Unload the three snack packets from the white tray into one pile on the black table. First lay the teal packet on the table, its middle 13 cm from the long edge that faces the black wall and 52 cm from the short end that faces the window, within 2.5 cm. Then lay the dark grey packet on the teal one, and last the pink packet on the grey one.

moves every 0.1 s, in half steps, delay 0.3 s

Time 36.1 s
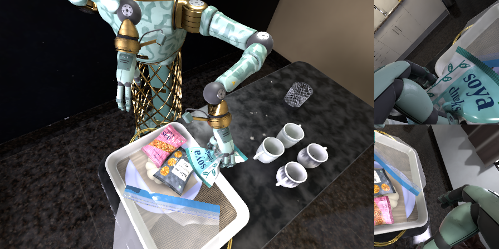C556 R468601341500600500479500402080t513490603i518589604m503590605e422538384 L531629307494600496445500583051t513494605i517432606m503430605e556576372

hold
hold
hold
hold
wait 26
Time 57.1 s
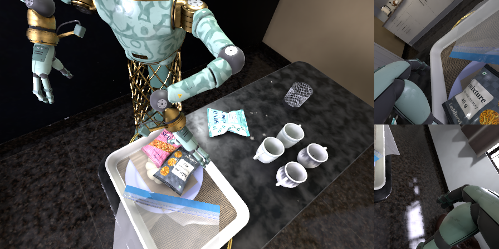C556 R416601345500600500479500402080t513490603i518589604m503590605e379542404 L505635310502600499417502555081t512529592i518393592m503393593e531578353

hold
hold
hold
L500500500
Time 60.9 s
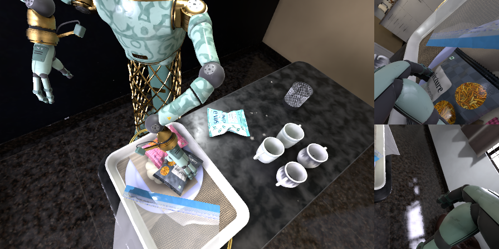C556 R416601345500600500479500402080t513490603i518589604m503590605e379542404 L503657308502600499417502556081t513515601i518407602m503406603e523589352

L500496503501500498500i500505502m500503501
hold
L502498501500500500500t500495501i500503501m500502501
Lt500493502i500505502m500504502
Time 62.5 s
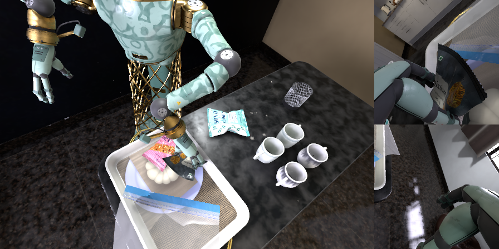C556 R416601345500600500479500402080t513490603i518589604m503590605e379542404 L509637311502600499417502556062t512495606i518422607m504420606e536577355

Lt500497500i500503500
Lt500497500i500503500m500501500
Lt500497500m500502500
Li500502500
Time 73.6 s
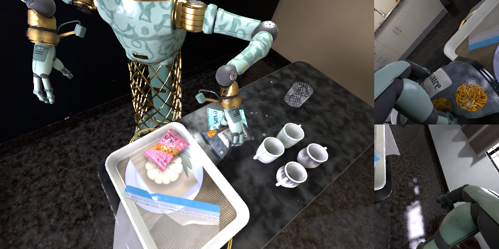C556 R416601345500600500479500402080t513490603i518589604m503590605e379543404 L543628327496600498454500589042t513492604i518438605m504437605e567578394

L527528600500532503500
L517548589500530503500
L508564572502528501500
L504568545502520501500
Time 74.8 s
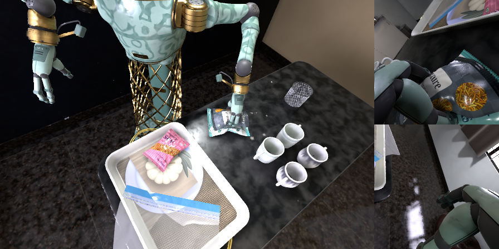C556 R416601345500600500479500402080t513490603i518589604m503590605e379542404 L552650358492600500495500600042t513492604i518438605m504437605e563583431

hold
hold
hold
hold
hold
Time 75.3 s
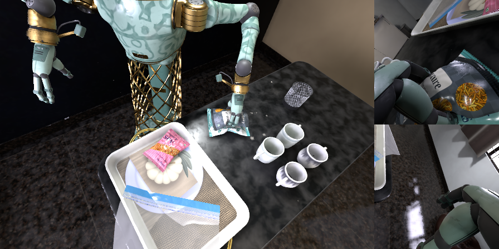C556 R416601345500600500479500402080t513490603i518589604m503590605e379542404 L552650358492600500495500600042t513492604i518438605m504437605e563583430

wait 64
Lt500499500i500500501m500499500
Lt500509500i500489500m499488501
Lt499519497i500473496m500477499
Lt499523495i500468493m500469495
Lt498518494i500474492m500474494
Lt500511495i500487495m500479492
Lt501506497i500496498m500492497
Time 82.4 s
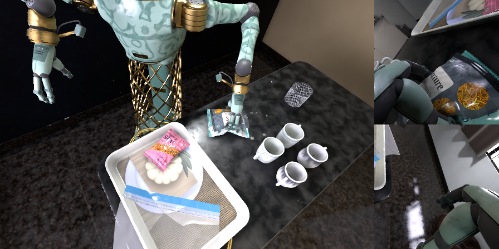C556 R416601345500600500479500402080t513490603i518589604m503590605e379542404 L552650358492600500495500600081t512509602i518413603m504416604e563583430

Lm500499500
L499492502m500502501
L499474502
L497452500m500501500
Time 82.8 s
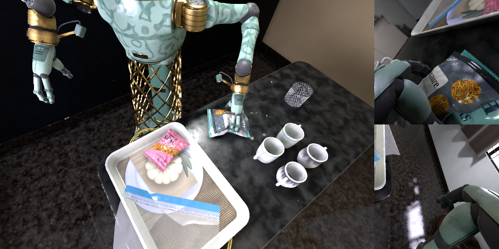C556 R416601345500600500479500402080t513490603i518589604m503590605e379542404 L552650358492600500495500600081t512520598i518401598m503398599e563583430

L494428495
L487418479501498498500
L471432450503498497500
L457456426503498497500
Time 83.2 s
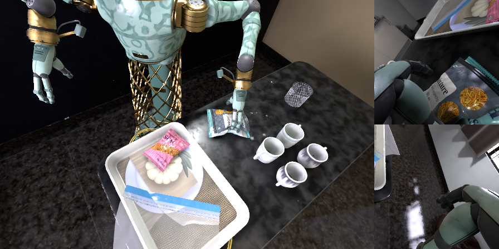C556 R416601345500600500479500402080t513490603i518589604m503590605e379542404 L552640357492600500494500600081t512521598i518401598m503400599e563578432

L452482414503498497500
L448500408503496497500
L447508407503496497500
L447508410501496496500
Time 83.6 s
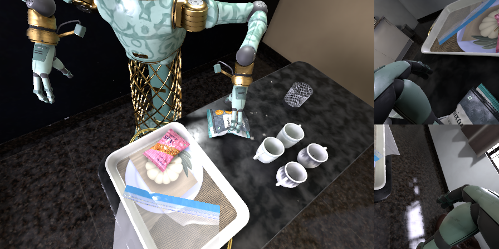C556 R416601345500600500479500402080t513490603i518589604m503590605e379542404 L545630345494600502493498600081t512521598i518401598m503400599e566578422

L447508410502496494500
L447508410504498495500
L447508410503498497500
L450514410501496496500
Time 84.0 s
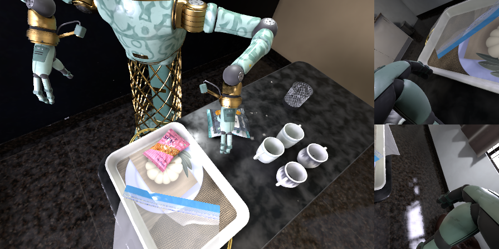C556 R416601345500600500479500402080t513490603i518589604m503590605e379542404 L532632322497600506490494599081t512521598i518401598m503400599e565577387

L452526414501496496500
L455542422501498496500e420522424
L466560441500498497500e428534443
L478572461e438542459
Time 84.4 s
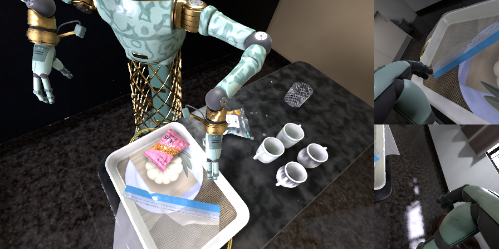C556 R416601345500600500479500402080t513490603i518589604m503590605e379542404 L522635305500600508487492599081t512521598i518401598m503400599e555576370

L489568478498500499500e452538476
L498558490e465534486
L500542497e474528491
L500528500
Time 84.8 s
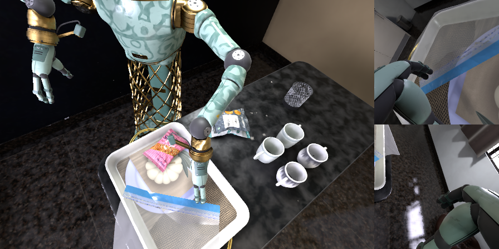C556 R416601345500600500479500402080t513490603i518589604m503590605e379542404 L515649292501600510486491599081t512521598i518401598m503400599e538583357

hold
L500502503
hold
L499500504
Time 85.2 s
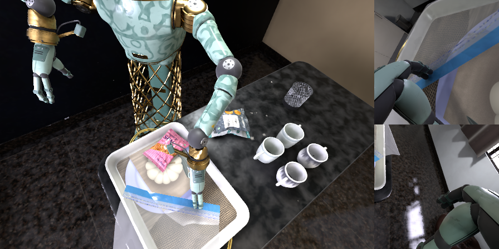C556 R416601345500600500479500402080t513490603i518589604m503590605e379542404 L515656291502600509486491599081t512521598i518401598m503400599e535587356

hold
L499502504
L497502503
L496502502
L492502501
L490502500
L492502501
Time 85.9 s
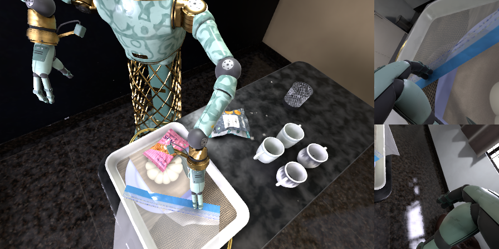C556 R416601345500600500479500402080t513490603i518589604m503590605e379542404 L515656291502600509486492599081t512521598i518401598m503400599e534587355

hold
Lm501501501
hold
hold
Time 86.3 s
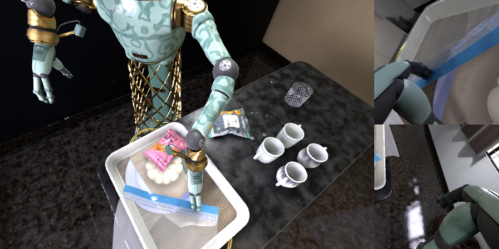C556 R416601345500600500479500402080t513490603i518589604m503590605e379542404 L513656290502600509486492599081t512521598i518401598m503400599e533588355

L493500502
L490500500m501502501
L487502497
L486502499m501502501
L483502499
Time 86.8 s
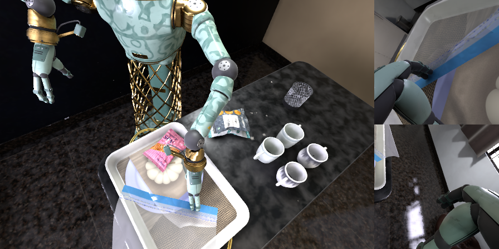C556 R416601345500600500479500402080t513490603i518589604m503590605e379542404 L512656290502600509486492599081t512521598i518401598m503400599e533588355

L486502499
L486502499
L487502500
L490502500
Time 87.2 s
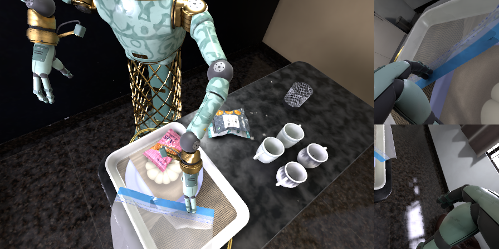C556 R416601345500600500479500402080t513490603i518589604m503590605e379542404 L509656288502600508486492599081t512521598i518401598m503400599e529588353

L493502502
hold
L498502506
hold
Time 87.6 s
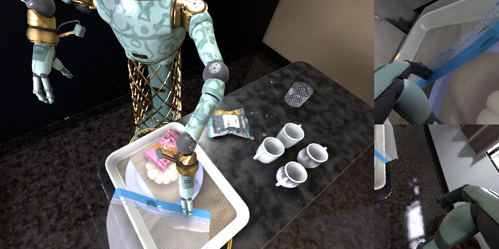C556 R416601345500600500479500402080t513490603i518589604m503590605e379542404 L507656287502600508486492599081t512521598i518401598m504400599e526589353

hold
hold
hold
Lm500501501
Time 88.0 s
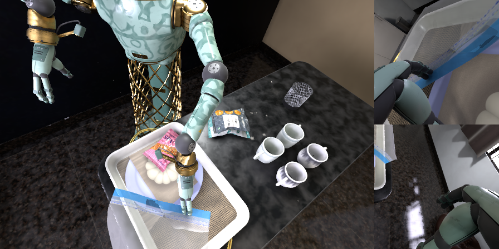C556 R416601345500600500479500402080t513490603i518589604m503590605e379542404 L507656287502600508486492599081t512521598i518401598m504400599e526589353

hold
L501500506
L501482506
L501458506m501501501
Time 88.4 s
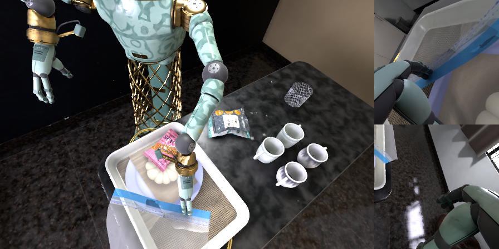C556 R416601345500600500479500402080t513490603i518589604m503590605e379542404 L507656287502600508486492599081t512521598i518401598m503400599e526589353

L495430506500490500500
L489410514497476500500m500499499e511458496
L479418532496468499500e512460502
L470442553496464499500e506470499
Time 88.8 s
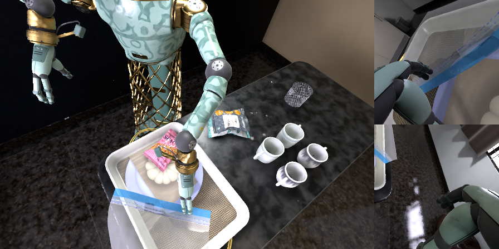C556 R416601345500600500479500402080t513490603i518589604m503590605e379542404 L507651287502600509485491598081t512521598i518401598m504401600e528586353

L464470569496462499500e501480498
L464488582496462499500e494494498
L463498592496462499500
L466500601496464499500
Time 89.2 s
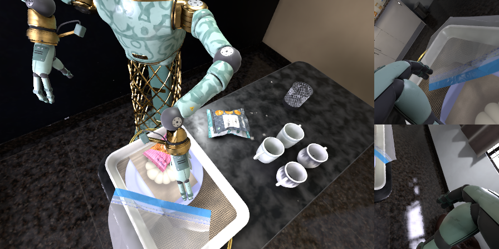C556 R416601345500600500479500402080t513490603i518589604m503590605e379542405 L501635296500600505458495591081t512521598i518401598m504400599e532576353

L467500603496468499500
L470502597497472500500
L474506582500478500500e466496490
L479508566501484498500e466488490
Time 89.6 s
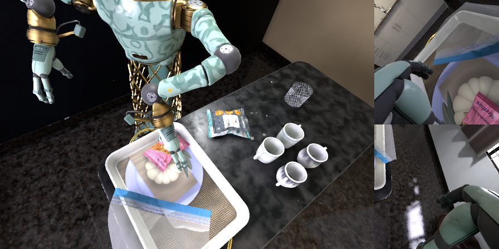C556 R416601345500600500479500402080t513490603i518589604m503590605e379542404 L493634317500600500436500577081t512521598i518401598m504400599e530575352

L488508540501490498500e477490494
L496504517e487496497
hold
hold
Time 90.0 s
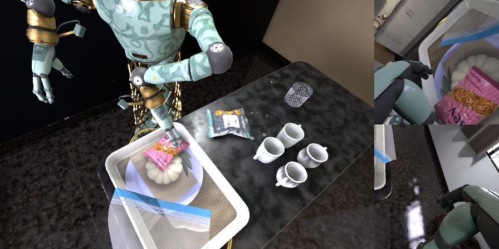C556 R416601345500600500479500402080t513490603i518589604m503590605e379542404 L489635330501600499427501568081t512521598i518401598m504400599e524574351

hold
hold
L501522496500498500500t500495503i500504503m500505503
L503542490500496500500
L503550490497496500500t500497502i501500500m499500500
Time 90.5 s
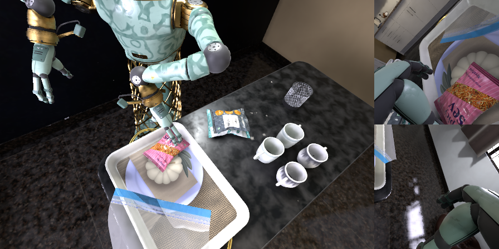C556 R416601345500600500479500402080t513490603i518589604m503590605e379542404 L489635330501600500427501568081t512521598i518401598m504400599e523573351

L502550494t500496501i500502501m500501500
L503544497500498500500t500501499m500501501
L503536500t500501499i500503501m500502501
L507532495t500497501i500505502m500503501
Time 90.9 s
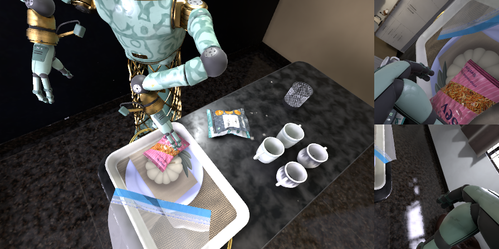C556 R416601345500600500479500402080t513490603i518589604m503590605e379542404 L489644328501600499425502566081t512517600i518403600m503403601e521579350

L510530488t501500500i500501500m500501500
L515524481t500497501i500502501m500501500
L517516480t500501500i500498499m500499500e506512502
L510512490e503516503
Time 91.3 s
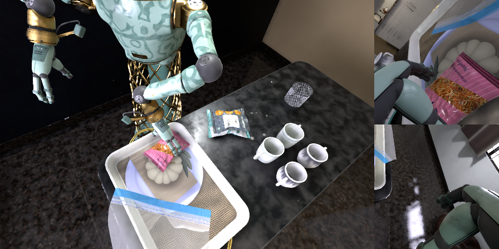C556 R416601345500600500479500402080t513490603i518589604m503590605e379542404 L490652327501600499424501565081t512515600i518408602m503406602e520582350

L502512501
Li500499500
hold
hold
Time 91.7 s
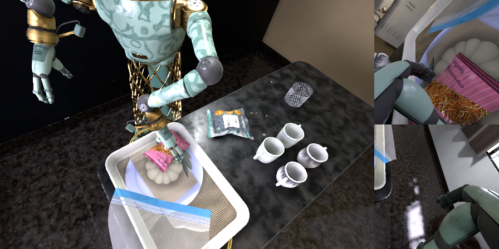C556 R416601345500600500479500402080t513490603i518589604m503590605e379542404 L493656323501600499424501566081t512516600i518406601m503405602e521585351

L502498504498500499500t500492504i500507504m500508503
L502496504498502499500t500488504i500511504m500512503
L500494503t500488503i500513503m500511502
L502496501t500491501i500510501m500511500
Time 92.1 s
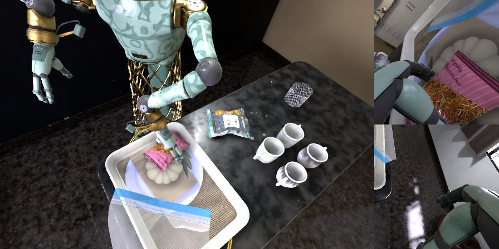C556 R416601345500600500479500402080t513490603i518589604m503590605e379542404 L492656324501600499424502566081t512514601i518406602m503407603e521585351

Li500506500m500506500
L502498501t500498500i500506500m500506500
Li500505500m500505500
Lt500497500i500502500m500501500
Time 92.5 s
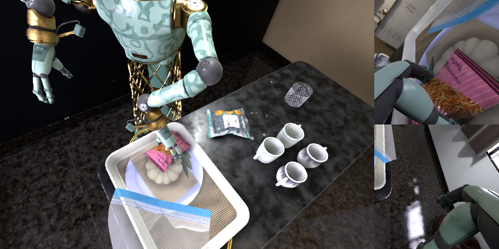C556 R416601345500600500479500402080t513490603i518589604m503590605e379542404 L492656324502600499425502566070t512503604i518420605m503421605e521585351

Lt500491501i500504500m500501500
L500498503t500487501i500507501m500503500
Lt501486500i500508500m500505500
Lt501488500i500507500m500505500
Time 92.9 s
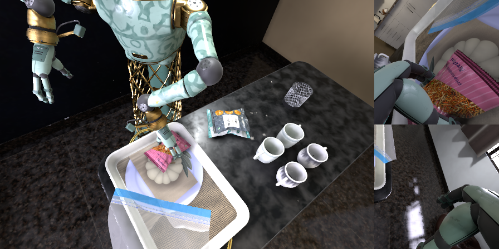C556 R416601345500600500479500402080t513490603i518589604m503590605e379542404 L492656324502600499425502566064t513500604i518424605m503423605e521584351

Li500506500m500505500
L502496501t500495500i500505500m500505500
L502484501t500497500m500505500
L502470504t500498500
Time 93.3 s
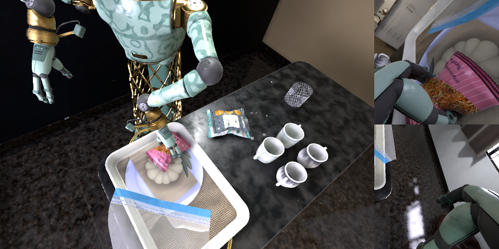C556 R416601345500600500479500402080t513490603i518589604m503590605e379542404 L492655324502600499425502566047t513489605i518431605m504427605e521584351

L503454505t500499500
L508440506
L518432512i500501500
L527432517t499499500
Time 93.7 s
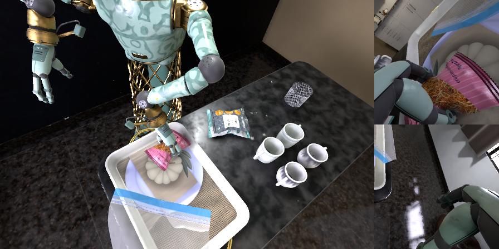C556 R416601345500600500479500402080t513490603i518589604m503590605e379542404 L492651324502600499425502566045t513489605i518433605m504431605e522582351

L532440521e540472515
L530454520
L520474514
Lt500499500
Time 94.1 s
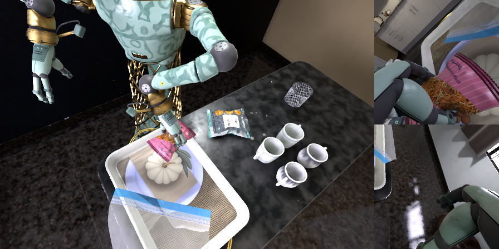C556 R416601345500600500479500402080t513490603i518589604m503590605e379542404 L498635327501600498425502566046t513491605i518433605m504431605e530572353

hold
hold
hold
hold
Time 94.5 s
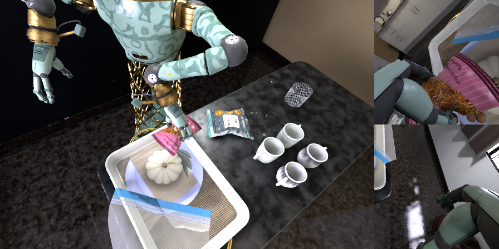C556 R416601345500600500479500402080t513490603i518589604m503590605e379542404 L500632328501600499425502566047t512491605i518433605m504431605e533570354

hold
hold
hold
hold
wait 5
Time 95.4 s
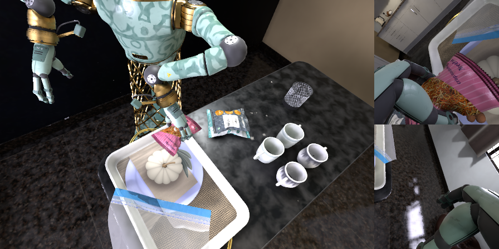C556 R416601345500600500479500402080t513490603i518589604m503590605e379542404 L500632328502600499425502566047t512492605i518433605m504431605e533570354

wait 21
L533496498500508500500
L566492492500518500500
L586490483500526500500
L596490475500532500500
L593492481500534500500
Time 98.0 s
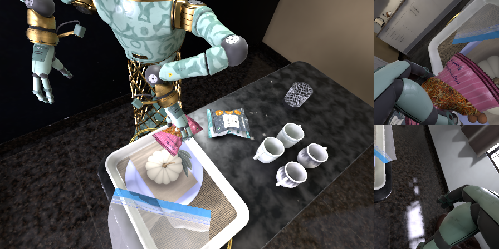C556 R415601345500600500479500402080t513490603i518589604m503590605e379542404 L504631328502600499428502569047t512492605i518433605m504431605e541569358

L588492494500536500500
L578490518501536498500
L570490544501536498500
L561490568501534498500e538556627
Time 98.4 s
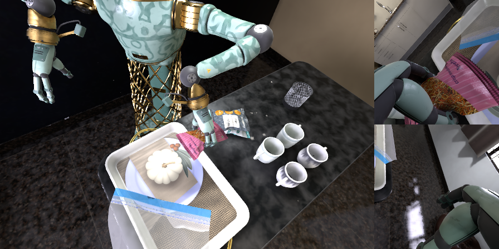C556 R416601345500600500479500402080t513490603i518589604m503590605e379542404 L524629323500600499447501584047t512492605i518433605m504431605e559572376

L555492584501532498500e517556636
L549500595501530498500e496548640
L542510597501526498500
L537524590501522498500
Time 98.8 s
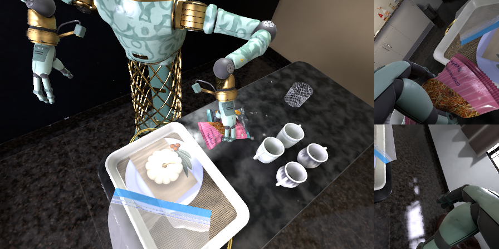C556 R416601345500600500479500402080t513490603i518589604m503590605e379542404 L539627333500600499471501596047t512492605i518433605m504431605e568584404

L532538578503520500500
L525550552503514500500
L517556527503508500500
L510550510e502492501
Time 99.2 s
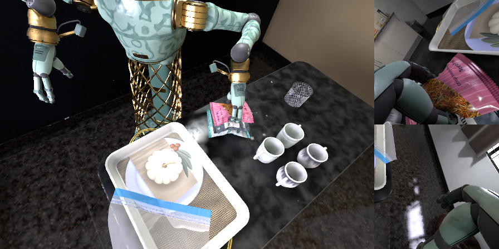C556 R416601346500600500479500402080t513490603i518589604m503590605e379542404 L548631353500600499489501599047t512492605i518433605m504431605e561589432

L503536505500500500500e504492495
L499518504
L499504504
hold
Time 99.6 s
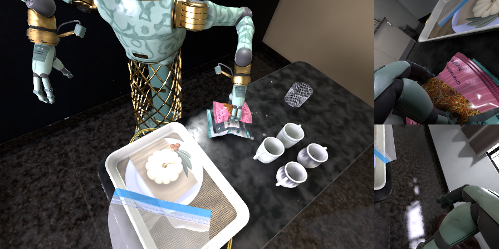C556 R416601345500600500479500402080t513490603i518589604m503590605e379542404 L552642358500600500495500600047t512492605i518433605m504431605e560588434

hold
L499500502
hold
hold
